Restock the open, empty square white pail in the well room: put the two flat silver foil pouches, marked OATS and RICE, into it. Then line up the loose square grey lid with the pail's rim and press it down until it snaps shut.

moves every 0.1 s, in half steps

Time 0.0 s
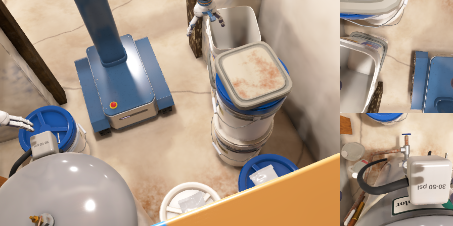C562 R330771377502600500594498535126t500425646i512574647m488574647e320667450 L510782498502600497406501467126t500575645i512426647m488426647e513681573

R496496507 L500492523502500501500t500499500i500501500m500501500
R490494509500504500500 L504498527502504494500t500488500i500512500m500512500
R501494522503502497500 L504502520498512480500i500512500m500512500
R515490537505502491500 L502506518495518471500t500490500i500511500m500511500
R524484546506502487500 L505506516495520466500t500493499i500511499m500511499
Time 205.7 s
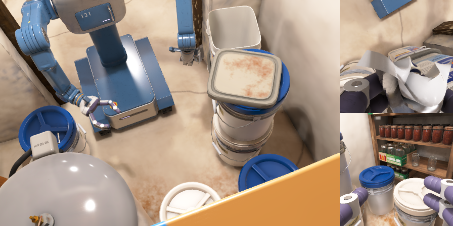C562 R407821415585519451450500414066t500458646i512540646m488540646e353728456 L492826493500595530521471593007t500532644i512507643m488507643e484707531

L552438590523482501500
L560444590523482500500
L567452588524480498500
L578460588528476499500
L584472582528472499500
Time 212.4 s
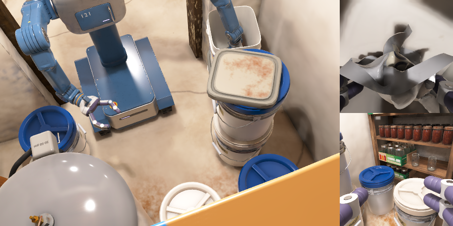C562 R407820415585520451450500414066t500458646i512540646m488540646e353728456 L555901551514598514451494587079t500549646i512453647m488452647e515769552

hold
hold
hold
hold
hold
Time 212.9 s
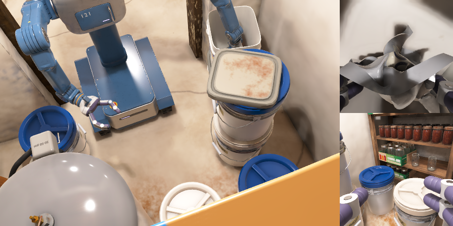C562 R407820415585520451450500414066t500458646i512540646m488540646e353728456 L555901551514598514451494587079t500549646i512453647m488452647e515769552

hold
hold
hold
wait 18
Lt500503500i500497500m500497500
Lt500515500i500485500m500485500
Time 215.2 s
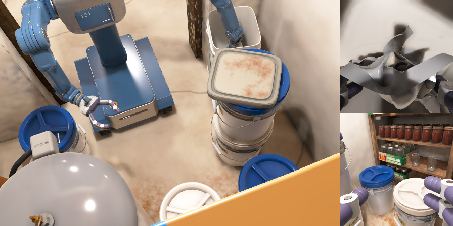C562 R407820415585520451450500414066t500458646i512540646m488540646e353728456 L555901551514598514451494587080t500549646i512452647m488452647e515769552

Lt500516500i500484500m500484500
hold
hold
hold
hold
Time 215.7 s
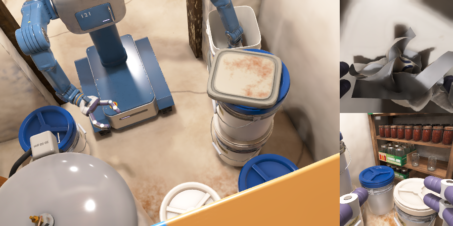C562 R407820415585520451450500414066t500458646i512540646m488540646e353728456 L555901551514598514451494587112t500565646i512436647m488436647e515769552

hold
hold
hold
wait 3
R499496504 L495490502
R499490504e504508493 L495484502e496498475
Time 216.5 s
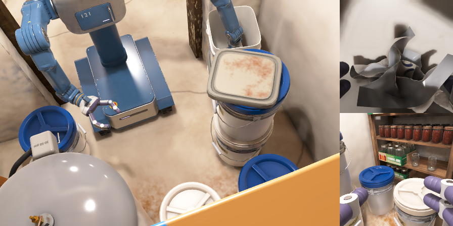C562 R407820415585520451450500414066t500458646i512540646m488540646e353728456 L555901551514598514451494587112t500565646i512436647m488436647e515769552

R499478502e504498493 L495474502e496488473
R499468502e504486493 L495462502e496476473
R499458504e504478493 L495450502e497466478
R499450504e504470495 L494442504e498458482
R499442504e503462497 L494434504e499450489
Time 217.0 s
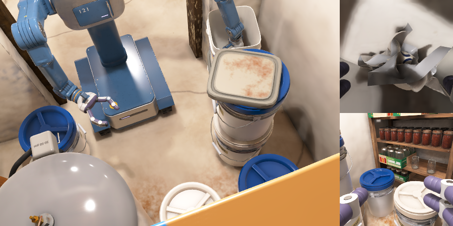C562 R407812415585520451450500414066t500458646i512540646m488540646e353719456 L555892551514598514451494587112t500565646i512436647m488436647e515761553

R499444502e501462496 L494436504e498452487
R499448504e502466494 L494440504e498456482
R499452502e504470493 L495446502e498460476
R499456502e504474493 L495448502e497462472
R499458504e505476491 L494450504e495464471
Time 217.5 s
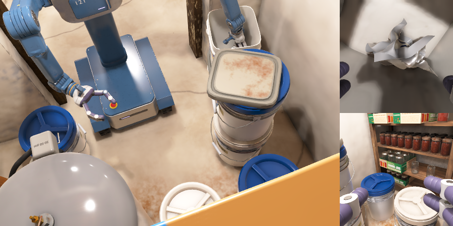C562 R407799415585520451450500414066t500458646i512540646m488540646e352706456 L556879551514598514451494587112t500565646i512436647m488436647e515748554

R499454504e505474491 L494448504e496462473
R499452504e504472493 L495446502e496460475
R499456504e504474493 L493448502e496462473
R499456504e504476493 L492448504e496462473
R499456502e504474493 L494446504e496462473
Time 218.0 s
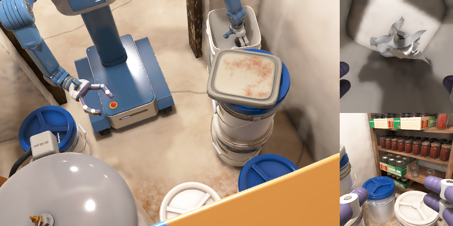C562 R407787415585520451450500414066t500458646i512540646m488540646e352695456 L556868551514598514451494587112t500565646i512436647m488436647e515736555

R499452502e504472493 L494444504e496460473
R499452504e504472493 L494444504e496458473
R499452504e505472491 L492446504e497460472
R499456504e505474491 L492448504e496462469
R499454504e505474491 L494446504e495462471
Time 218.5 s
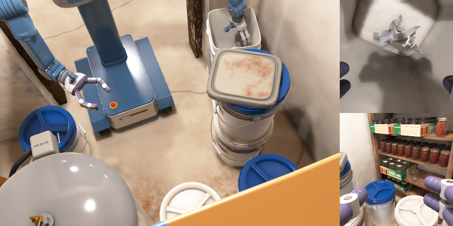C562 R407776415585520451450500414066t500458646i512540646m488540646e352683456 L555856551514598514451494587112t500565646i512436647m488436647e515724555

R499452504e504472493 L494444504e496460473
R499452504e504472493 L494444504e496460473
R499460504e506480489 L494452504e495466465
R499468502e506486487 L494460504e492474455
R499480502e506498487 L492472504e493486459
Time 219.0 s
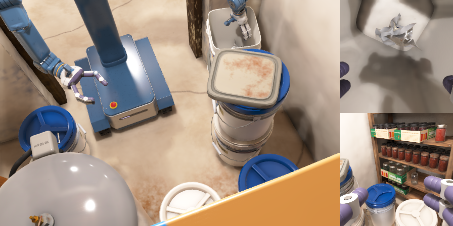C562 R407765415585520451450500414066t500458646i512540646m488540646e353672456 L556846551514598514451494587112t500565646i512436647m488436647e515714553

hold
L494488504
hold
hold
hold
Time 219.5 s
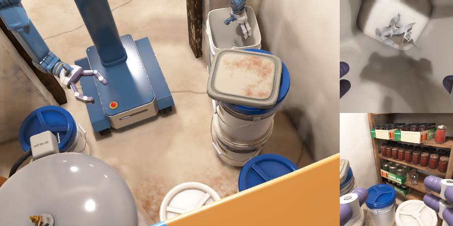C562 R407764415585520451450500414066t500458646i512540646m488540646e353671456 L555844551514598514451494587112t500565646i512436647m488436647e515712553

L489494501486500497500t500494500i500504500m500505500
L485498495473502493500t500487500i500511500m500512500
L485498495468502489500i500511500m500512500
R500496506 L490494499476502490500t500492500i500511500m500512500
L491490501486500491500t500496500i500511500m500512500e501500498
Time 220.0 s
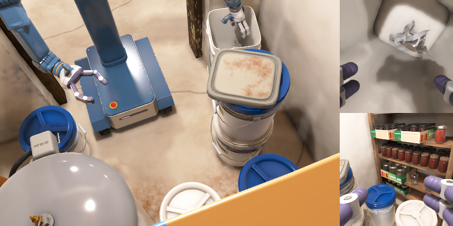C562 R407764415585519451450500414066t500458646i512540646m488540646e353671456 L554846549520598496452513587088t500553646i512448647m488449647e516712561

L489488494486500491500t500496500i500512500m500512500
L486486491484500490500t500494500i500511500m500505500
L486488491482500490500t500492500i500505500m500505500
L489484490479500487500t500491500i500504500m500504500
L489482488477500481500t500502500i500501500m500501500
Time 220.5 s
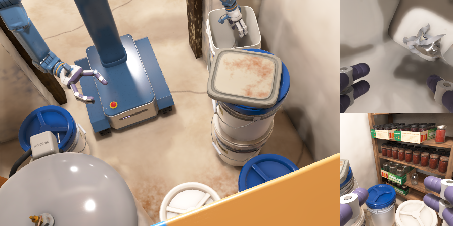C562 R407764415585520451450500414066t500458646i512540646m488540646e353671456 L553845546529594482454530584066t500544646i512460647m488461647e515712567

L490476486474500478500t500498500i500506500m500506500
L488474485473500480500t500496500i500501500m500501500
L487470483473502480500t500494499i500503499m500503499
L485466482473502480500t500496500i500499500m500499500
L482460479471504480500
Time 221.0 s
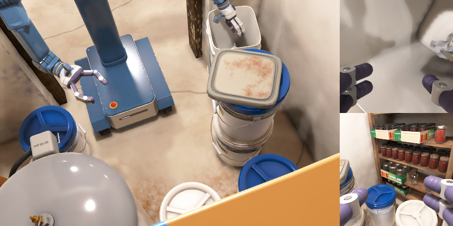C562 R407764415585520451450500414066t500458646i512540646m488540646e353671456 L550840540545581462462556574059t500540645i512464646m488464646e515712574

L480456478470504481500
L475452475470506483500
L474450472469508485500
L472448471471508486500
L471448469472508488500
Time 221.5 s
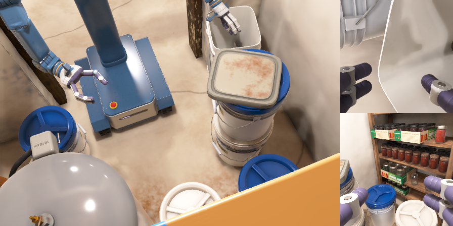C562 R407764415585520451450500414066t500458646i512540646m488540646e353671456 L544829532553561441476578558059t500539646i512463647m488463647e514713578

L470448464474508489500
L470448464474508491500
L471450462475508492500
L472454459479508495500
L472458457480510495500
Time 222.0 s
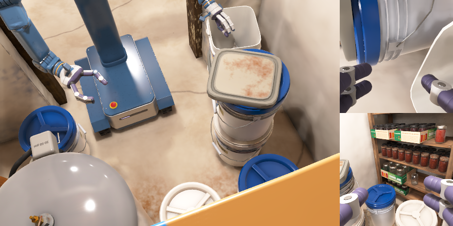C562 R407764415585520451450500414066t500458646i512540646m488540646e353671456 L536817521552543426485590542059t500539646i512463647m488463647e514713576

L474460453482510498500
L474466451485508499500
L476470445487508500500
L477478444489510501500
L478484442492510504500
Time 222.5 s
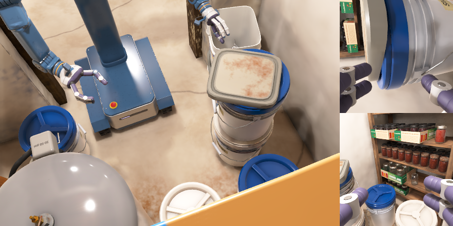C562 R407764415585520451450500414066t500458646i512540646m488540646e353671456 L530810507546532417489595530059t500539646i512463647m488463647e515712564

L479490444496508505500
L482492447499506504500
R499498504 L485496457501506503500
L489498469501506503500
L491498476501504503500
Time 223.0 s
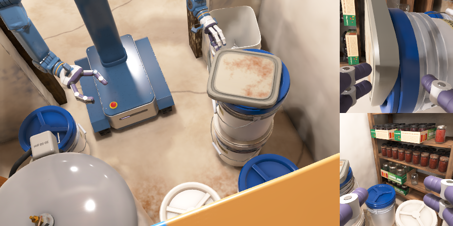C562 R407764415585520451450500414066t500458646i512540646m488540646e353671456 L525809494541532415488595530059t500539646i512463647m488463647e515711550

L492500480503502503500
L495498490
hold
hold
hold
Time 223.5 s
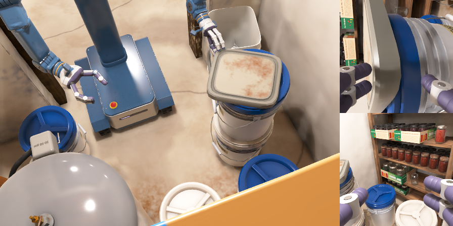C562 R407764415585520451450500414066t500458646i512540646m488540646e353671456 L524810490539534414486594531059t500539646i512463647m488463647e514711547

hold
hold
L502496505
hold
hold
L501496504498502499500
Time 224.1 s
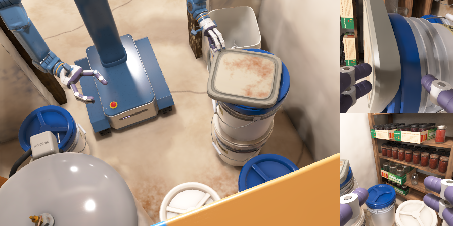C562 R407764415585520451450500414066t500458646i512540646m488540646e353671456 L524810490539534414487594531059t500539646i512463647m488463647e514710548

L499490504494502498500
L497484503491502497500
hold
hold
L501496504
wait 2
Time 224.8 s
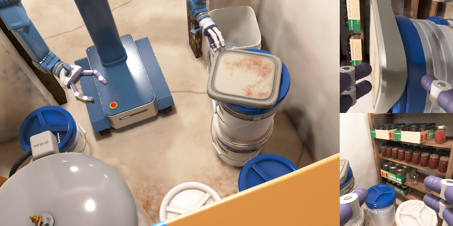C562 R407764415585520451450500414066t500458646i512540646m488540646e353671456 L524808490539529413488596527059t500539646i512463647m488463647e514711547

L502496501
L504496495
L504496493
L504496493
L504496495
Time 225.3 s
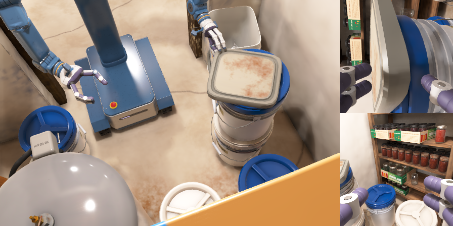C562 R407764415585520451450500414066t500458646i512540646m488540646e353671456 L525808488539529413488596527059t500539646i512463647m488463647e514711545

L506496496
L506496494
L504496493
hold
hold
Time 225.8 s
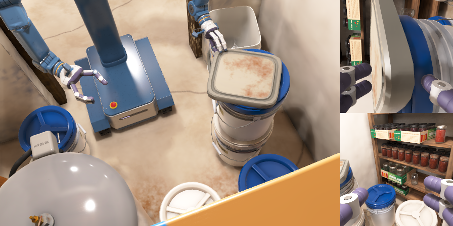C562 R407764415585520451450500414066t500458646i512540646m488540646e353671456 L526808486539529413488596527059t500539646i512463647m488463647e513711543

hold
Lt500495500i500505500m500505500
L501498504
Lt500495500i500505500m500505500
Lt500494500i500505500m500505500
L501496504t500494500i500505500m500505500
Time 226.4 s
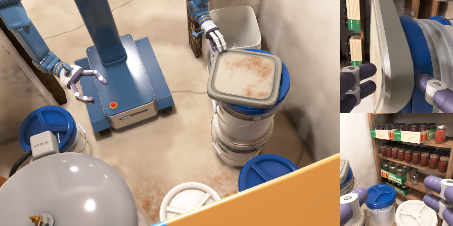C562 R407764415585520451450500414066t500458646i512540646m488540646e353671456 L526808486539529413488596527046t500532646i512469647m488469647e513711543

Lt500494500i500506500m500505500
Lt500494500i500506500m500505500
Lt500494500i500506500m500505500
Lt500494500i500506500m500505500
Lt500499500i500506500m500505500
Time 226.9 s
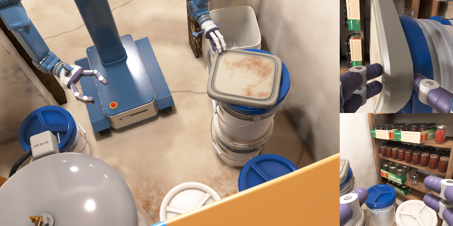C562 R407764415585520451450500414066t500458646i512540646m488540646e353671456 L526808486539529413488596527031t500524646i512477647m488476647e513711543

Li500501500m500505500
Lt500497499i500502499m500501500
Lt500484494i500511496m500509497
Lt500472488i500521492m500518493
Lt500465482i500527489m500525489
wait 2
Lt500467483
hold
L498500506
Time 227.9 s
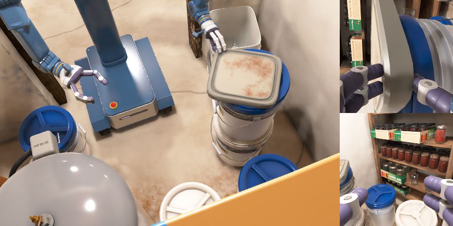C562 R407764415585520451450500414066t500458646i512540646m488540646e353671456 L526808486539529412489596526027t500522645i512479646m488479646e513711543

hold
hold
hold
R499494504 L501492503
R499482504e503502492 L501480503e491484470
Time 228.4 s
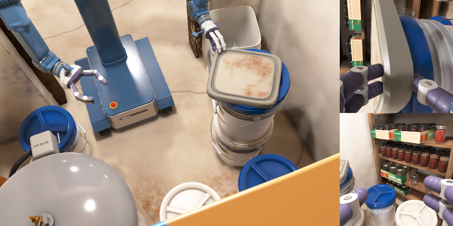C562 R407764415585520451450500414066t500458646i512540646m488540646e353671456 L526808486539529412489596526027t500522645i512479646m488479646e513711543

R499466504e503486491 L501464504e490468467
R499450504e504470493 L499450504e491454470
R499448504e504468495 L498446506e496450482
R499448504e504470495 L500446506e496452480
R499452504e503472492 L502448505t500470485i500528488m500526489e493456470
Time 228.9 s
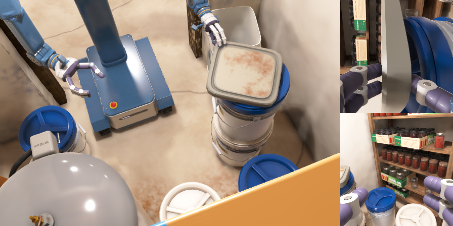C562 R407752415585520451450500414066t500458646i512540646m488540646e352660457 L525797486539530413488596527026t500520644i512477647m488477647e514700546

R499456504e503476491 L501452504e491458463
R499460504e505480491 L501456504e490464456
R499462504e506482489 L501458504t500472487i500530487m500528488e488466449
R499474504e507494486 L501470504498500499500e483476437
R499488504 Le484492442
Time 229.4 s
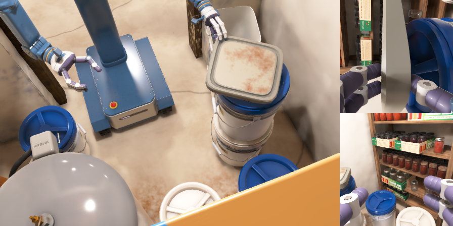C562 R407742415585520451450500414066t500458646i512540646m488540646e353650456 L525787486538530413488595527025t500519643i512477647m488477647e514690545

L500496506
hold
hold
hold
L511490512491486497500
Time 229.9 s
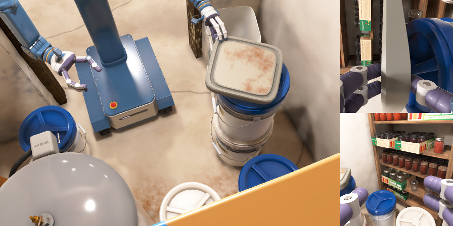C562 R407743415585520451450500414066t500458646i512540646m488540646e353650456 L526787486539529413488596527025t500519643i512477647m488477647e513690544

L521488518483472494500
L523492520482466492500
L519496519484464490500
L512500521487462489500
L506504521491462490500t500473488i500530486m500528487
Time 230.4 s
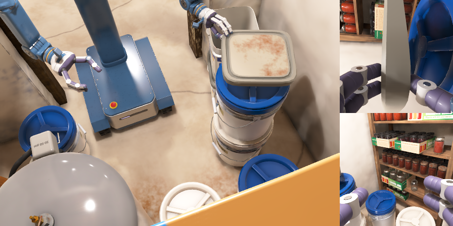C562 R407743415585520451450500414066t500458646i512540646m488540646e353650456 L531786490565515426488599510025t500519643i512477647m488477647e506698527

L500506519495462490500
L498510518497462490500
L498512518499462491500
L499512521500460494500
L499510523502458494500
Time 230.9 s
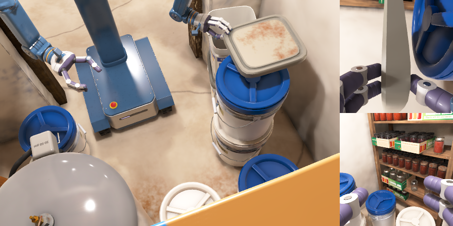C562 R407743415585520451450500414066t500458646i512540646m488540646e353650456 L532789495587510451492599506025t500519643i512477647m488478647e493705509

L500510525501456496500
L500508525499458497500
L499506527499458497500
L499504529499458497500
L499504529498458499500
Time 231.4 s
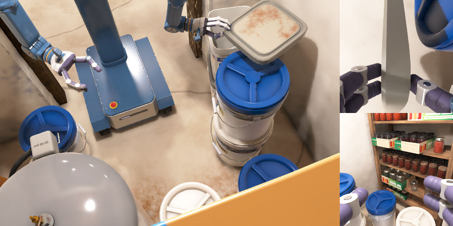C562 R407743415585520451450500414066t500458646i512540646m488540646e353650456 L532792502598509485491600503025t500519643i512477647m488478647e481707499

L496504530497458501500
L494504530496458501500
L490504528496458501500t500473489i500531486
L488506528496460501500
L488506528495460502500
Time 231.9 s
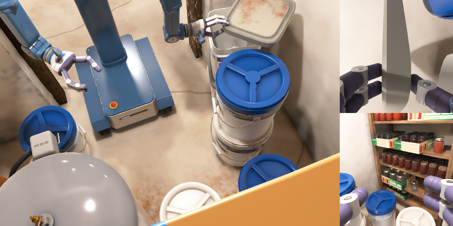C562 R407743415585520451450500414066t500458646i512540646m488540646e353650456 L530794510597511520489599496025t500520644i512478647m488478646e474706495

L487506525495460502500
L487508521495460502500
L485510520494460504500
L485510518494462506500i500526488
L486510516496460507500t500480491i500522489m500520491
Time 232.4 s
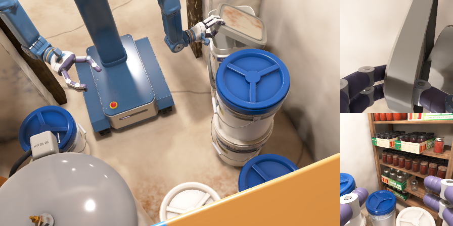C562 R407743415585520451450500414066t500458646i512540646m488540646e353650456 L527797515584517551488598487008t500512642i512487644m488487643e472705493

L487510514497460509500
L489510513496462511500
L495504509497476509500
L497500508
hold
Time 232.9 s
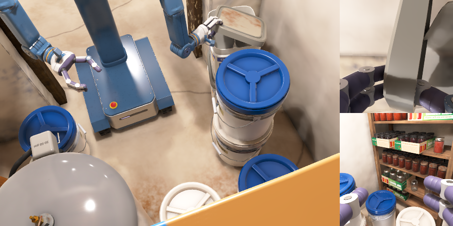C562 R407743415585520451450500414066t500458646i512540646m488540646e353650456 L524799517570522568486598483007t500512642i512488643m488487643e473706494

L498498506497500501500
hold
hold
R501500504
R501508504e505528491 L499506504e494528504
R499522504e503542491 L499522504e494544504
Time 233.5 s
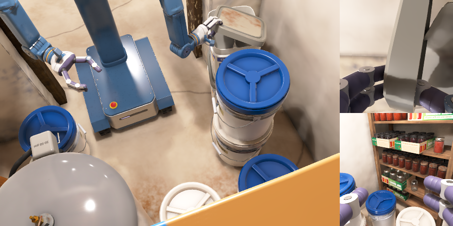C562 R407743415585519451450500414066t500458646i512540646m488540646e353651456 L524800517570522568487598483007t500512642i512488643m488487643e472707494

R499538504e503558491 L499538504e494560504
R499552504e504570489 L501550504e494572506
R501550504e506568489 L501548504i500520491e494570506
R501540504e504558493 L501540504e494558504
R501534504e504556495 L499536504e495552502
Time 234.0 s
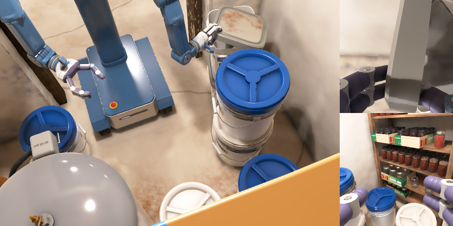C562 R407755415585520451450500414066t500458646i512540646m488540646e353662455 L524811517570520568488598484008t500513643i512488643m488487643e472719494

R499534504e502556494 L499536504e497552503
R499536504e502556494 L499538504e497552503
R501534503e502554494 L501536503e497548501
R501526503e503546499 L501526503e501538498
R501510504 Lt500478489i500518492
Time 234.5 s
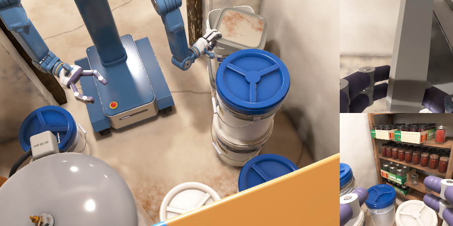C562 R407764415585519451450500414066t500458646i512540646m488540646e353671455 L524820516571519568488598485009t500514643i512489642m488487643e472729494

hold
L500498506
hold
hold
L499496504498500499500
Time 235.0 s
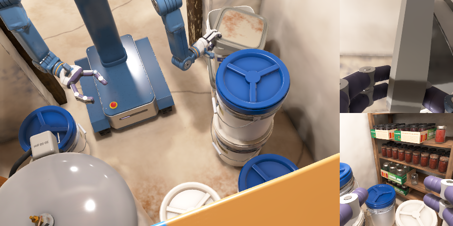C562 R407764415585519451450500414066t500458646i512540646m488540646e353671456 L524820517571519568488598484009t500513643i512489642m488487643e472729494

L499496504
hold
hold
hold
L499500502496500505500t500481491i500515495m500518493
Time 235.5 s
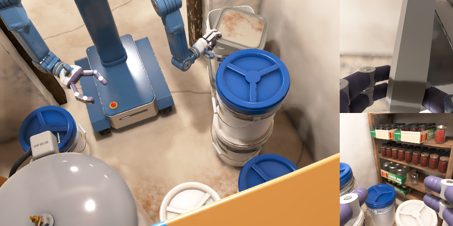C562 R407764415585520451450500414066t500458646i512540646m488540646e353671456 L524819517571517568490599486008t500513643i512489642m488487643e472730494

Lt500492497i500506498m500508498
Lt500501500i500499500m500499500
Lt500503500i500498500m500498500
Lt500504500i500496500m500496500
Lt500509501i500491502m500492502
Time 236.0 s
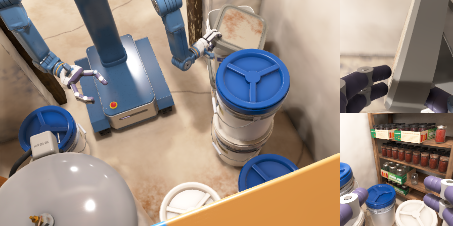C562 R407764415585520451450500414066t500458646i512540646m488540646e353671456 L524820516571519568489598485015t500517644i512486643m488483643e472729494

Lt500510501i500491503m500489503
Lt500510501i500493503m500494502
Lt500507501i500496502m500498501
L501498504499504502500i500497501
L501500504496508505500m500500501
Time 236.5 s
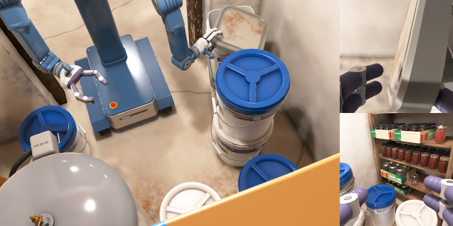C562 R407764415585520451450500414066t500458646i512540646m488540646e353671456 L524820517572520567487598484038t500530646i512476646m488475646e472728494

L501502503496514505500
L500500500497518501500t500499500
L500498500498522499500t500498500
L500496500498524499500t500497500
L500496500499526497500t500497500
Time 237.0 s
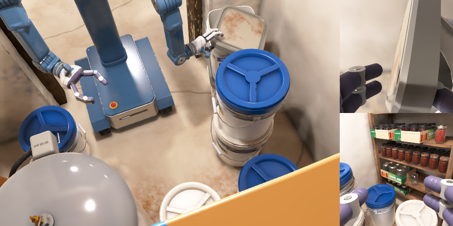C562 R407764415585520451450500414066t500458646i512540646m488540646e353671456 L525821516582523553483597485037t500529646i512476646m488475647e472726493

L500498500497526497500t500497500
L499498502497524497500t500497500
L499498502498522499500
L499498502500518500500
L499498502500514500500
